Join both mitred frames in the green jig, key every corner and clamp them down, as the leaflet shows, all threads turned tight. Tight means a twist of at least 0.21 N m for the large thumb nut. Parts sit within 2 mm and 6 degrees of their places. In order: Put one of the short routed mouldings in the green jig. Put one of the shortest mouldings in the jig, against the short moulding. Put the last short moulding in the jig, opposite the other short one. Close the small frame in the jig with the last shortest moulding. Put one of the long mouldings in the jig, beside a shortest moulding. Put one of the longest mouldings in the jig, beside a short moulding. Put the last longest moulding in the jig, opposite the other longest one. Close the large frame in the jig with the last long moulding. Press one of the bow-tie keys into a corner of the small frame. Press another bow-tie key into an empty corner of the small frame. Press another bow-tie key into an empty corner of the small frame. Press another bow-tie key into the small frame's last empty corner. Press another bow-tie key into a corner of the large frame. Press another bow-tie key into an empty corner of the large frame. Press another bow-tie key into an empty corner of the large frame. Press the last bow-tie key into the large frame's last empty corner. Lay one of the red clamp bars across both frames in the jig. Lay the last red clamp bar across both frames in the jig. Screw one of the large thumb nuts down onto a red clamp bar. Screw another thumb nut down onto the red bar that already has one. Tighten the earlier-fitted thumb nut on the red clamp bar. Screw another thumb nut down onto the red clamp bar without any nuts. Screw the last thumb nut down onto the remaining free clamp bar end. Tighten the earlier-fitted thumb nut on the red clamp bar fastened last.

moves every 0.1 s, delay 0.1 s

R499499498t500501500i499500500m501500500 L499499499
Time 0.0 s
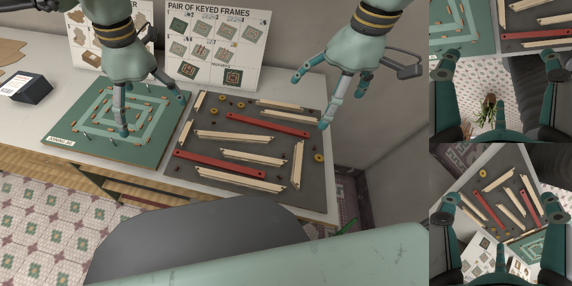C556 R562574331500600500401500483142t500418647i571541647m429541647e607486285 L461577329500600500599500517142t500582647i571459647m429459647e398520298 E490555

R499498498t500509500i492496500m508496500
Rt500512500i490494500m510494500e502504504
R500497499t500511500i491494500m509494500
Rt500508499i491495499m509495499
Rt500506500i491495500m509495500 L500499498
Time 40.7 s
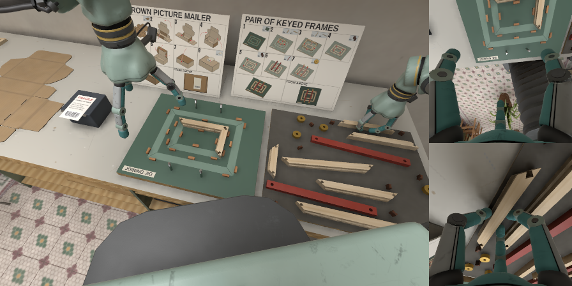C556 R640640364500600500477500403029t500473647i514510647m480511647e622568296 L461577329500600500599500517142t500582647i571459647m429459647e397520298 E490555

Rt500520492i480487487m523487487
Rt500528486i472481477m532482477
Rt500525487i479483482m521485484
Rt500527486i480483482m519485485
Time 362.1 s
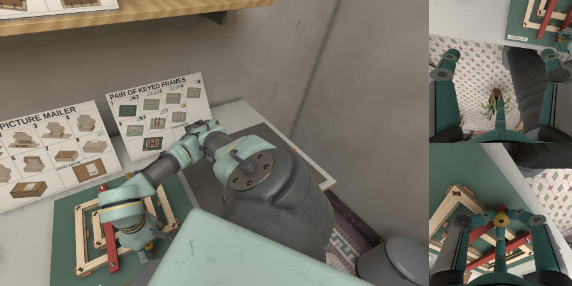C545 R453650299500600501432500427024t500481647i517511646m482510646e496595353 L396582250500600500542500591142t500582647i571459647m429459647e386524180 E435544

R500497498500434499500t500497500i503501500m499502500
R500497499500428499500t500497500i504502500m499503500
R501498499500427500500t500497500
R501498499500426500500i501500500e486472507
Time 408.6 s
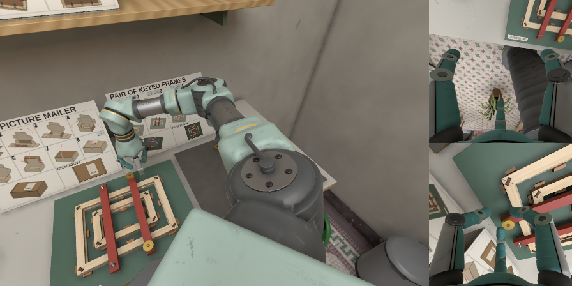C545 R434643368500600500462500407040t500472646i524514647m476515646e506567365 L396582250500600500542500591142t500582647i571459647m429459647e387524180 E435544

R558498532500470499500
R557498532500469499500
R557498532500469500500
R557498532500469500500
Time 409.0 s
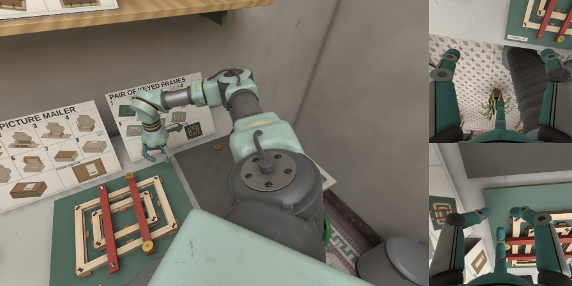C545 R453643380500600500497500400040t500472646i524514647m476515646e522563367 L396582250500600500542500591142t500582647i571459647m429459647e386524180 E435544

R558498532501469500500
R558498532501469500500
R558499532500469500500
R558498532500469500500
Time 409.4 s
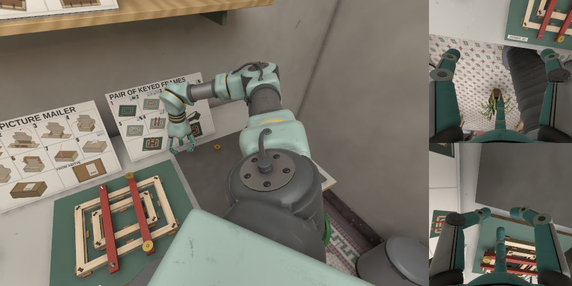C545 R472643391500600501533501406040t500472646i524514647m476515646e536559366 L396582250500600500542500591142t500582647i571459647m429459647e386524180 E435544

R557499532500469499500
R555500531501470499500
R552504529501472500500
R545512524501476500500
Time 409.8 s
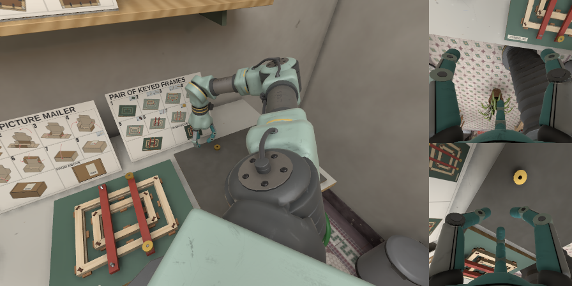C545 R491643403500600500564500423040t500472646i524514647m476515646e545556364 L396582250500600500542500591142t500582647i571459647m429459647e386524180 E435544

R536519519500481500500
R522522511500487500500
R512520506
R504513501501497500500
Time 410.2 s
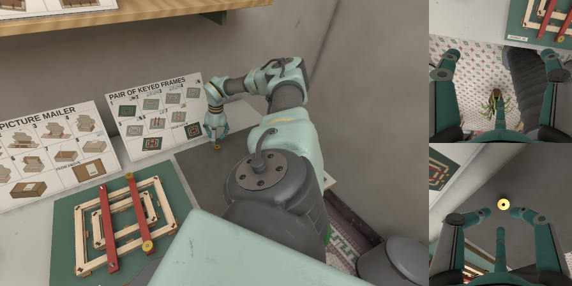C545 R503650409500600500579500439040t500472646i524514647m476515646e546557364 L396582250500600500542500591142t500582647i571459647m429459647e386524180 E435544

R502507499
hold
hold
hold
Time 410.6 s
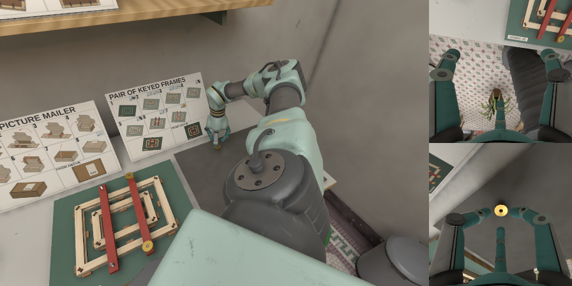C545 R503653409500600501580500440040t500472646i524514647m476515646e545558364 L396582250500600500542500591142t500582647i571459647m429459647e386524180 E435544

hold
hold
R501506499
R501513498499500500500
R501519498
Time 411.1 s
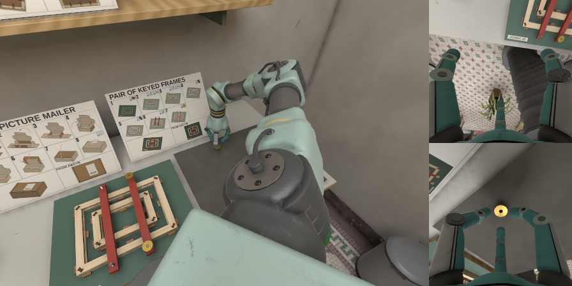C545 R503655409500600500580500440040t500472646i524514647m476515646e544559364 L396582250500600500542500591142t500582647i571459647m429459647e386524180 E435544

R501519498
R500516498
R501512498
R500507498
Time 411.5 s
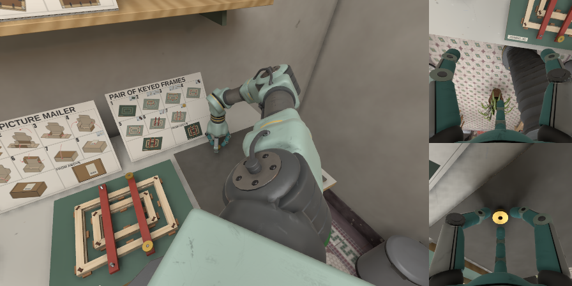C545 R503661409500600499580500440040t500472646i524514647m476515646e541562364 L396582250500600500542500591142t500582647i571459647m429459647e386524180 E435544

hold
hold
hold
hold
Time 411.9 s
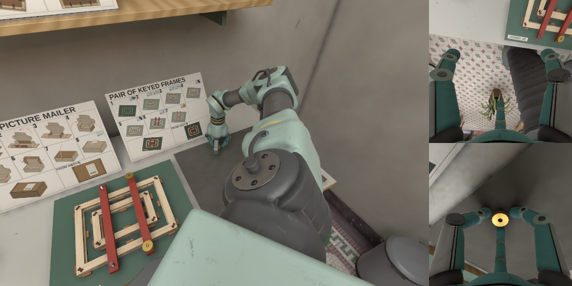C545 R504662409500600500580500440040t500472646i524514647m476515646e541563364 L396582250500600500542500591142t500582647i571459647m429459647e386524180 E435544

Rt500503500i496498500m503498500
Rt500504500m504497500
Ri496498500
Rt500504501i495497500m504497500
R499500498t500504501m504498500
Rt500504500i495497499m504498500
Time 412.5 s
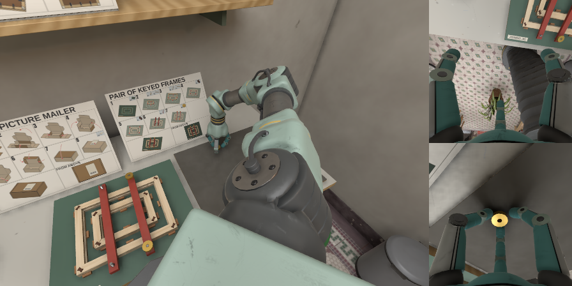C545 R504662410500600500580500440032t500477647i522513647m480511647e541563364 L396582250500600500542500591142t500582647i571459647m429459647e386524180 E435544

Rt500506499i494497499m504498500
Rt500501499m500499500
Ri495497500m499500500
Rt500504499i495497498m505496498
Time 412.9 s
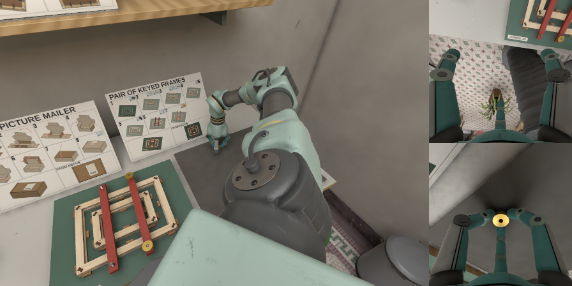C545 R504662410500600500580500440026t500479647i519511647m482511647e541563365 L396582250500600500542500591142t500582647i571459647m429459647e386524180 E435544

Rt500511496i488493494m513492494
Rt500517492i482489489m521488488
Rt500517492i481489489m521487488
hold
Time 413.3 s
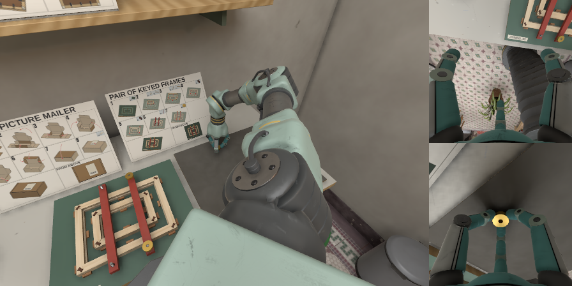C545 R503662409500600500580500440023t500481646i517509646m484511646e541563364 L396582250500600500542500591142t500582647i571459647m429459647e386524180 E435544

R500497499t500515493m519486489
R500486499i481491490
R500472499
R500456498
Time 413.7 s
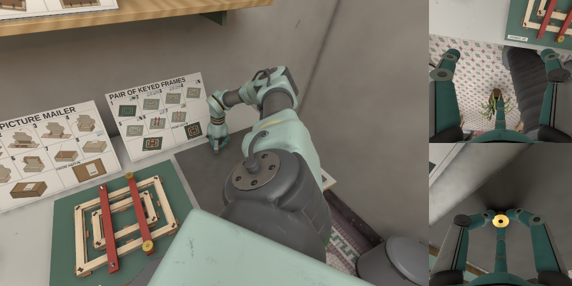C545 R503660409500600499580500440022t500482646i517510646m483511646e542561364 L396582250500600500542500591142t500582647i571459647m429459647e386524180 E435544

R499448496500498500500m521487488
R488448490500491500500
R475455483500482500500
R460470476500472500500
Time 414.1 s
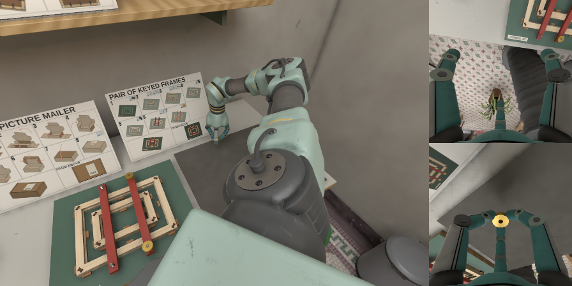C545 R501644408500600500583500444022t500482646i517510646m483511646e548555363 L396582250500600500542500591142t500582647i571459647m429459647e386524180 E435544

R450484471500465500500
R444494467500460500500e472508508
R442497466500459500500e467507508
R443497465500459500500
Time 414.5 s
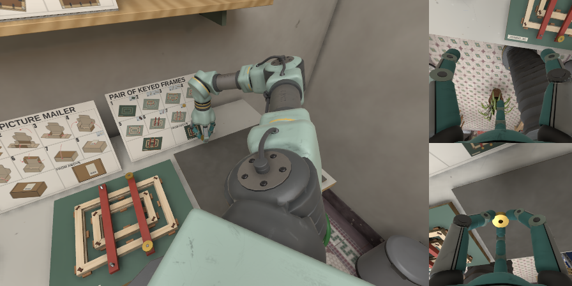C545 R485639398500600500598500482022t500482646i517510646m483511646e541557365 L396582250500600500542500591142t500582647i571459647m429459647e386524180 E435544

R443497465500459500500
R444498465500459500500
R443498465500459500500
R443499465500459500500m521486487
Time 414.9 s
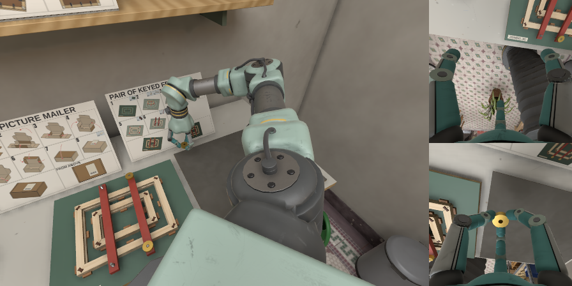C545 R465639387500600500595500530022t500482646i517510646m483511646e528559367 L396582250500600500542500591142t500582647i571459647m429459647e386524180 E435544

R442498465500459500500
R443498466500459500500
R443498466500460501500
R444498466500460501500
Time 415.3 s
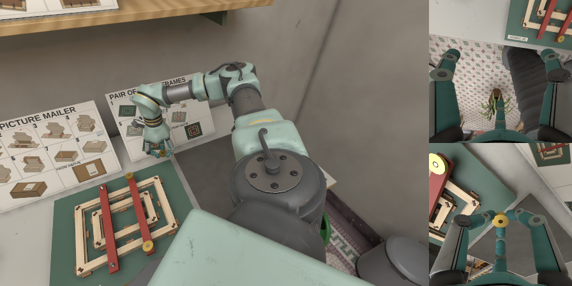C545 R445639376500600500570500571022t500482646i517510646m483510646e511561367 L396582250500600500542500591142t500582647i571459647m429459647e386524180 E435544

R443498465500459501500
R443498465500459500500
R443498465500459500500
R443498465500459500500
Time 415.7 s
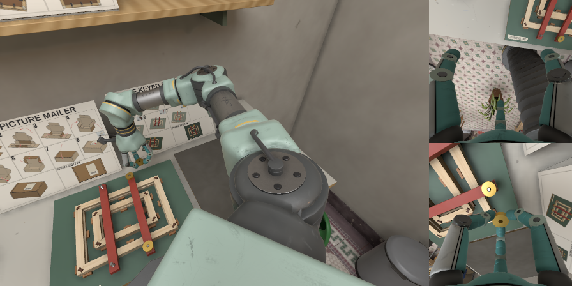C545 R426639365500600500529500596022t500482646i517510646m483510646e492562363 L396582250500600500542500591142t500582647i571459647m429459647e387524180 E435544

R443498466500459501500
R445501467500461501500
R450504469500464501500
R464510476501473500500
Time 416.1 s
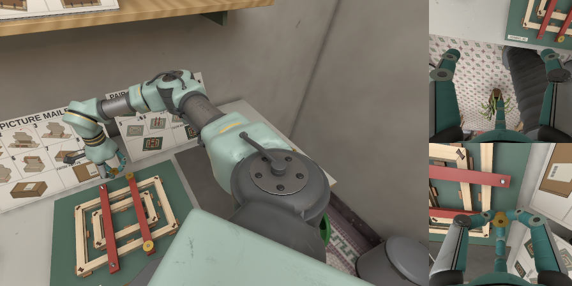C545 R406640354500600499482501598022t500482646i517510646m483510646e473562354 L396582250500600500542500591142t500582647i571459647m429459647e387524180 E435544

R478513484501483500500
R491512492500492501500
R497507497500496501500
hold
